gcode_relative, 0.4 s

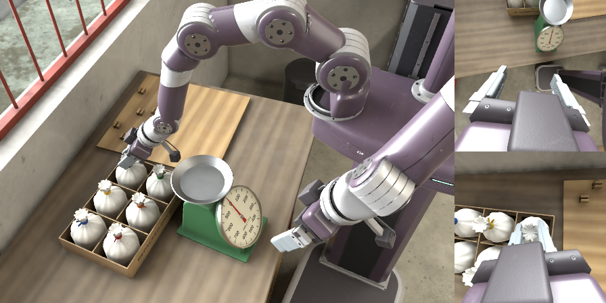R 232 -686 920, 20 -58 -79, -94 -33 0, 31. L 391 -148 1198, -10 -46 -88, -98 21 0, 94. Base. Camera 819 -62 1862, -59 -31 -75, -46 89 -1

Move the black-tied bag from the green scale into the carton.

T1 G91 G1 X0.2 Y-0.8 Z0.4 A0.0 B0.0 C0.0 S53.6
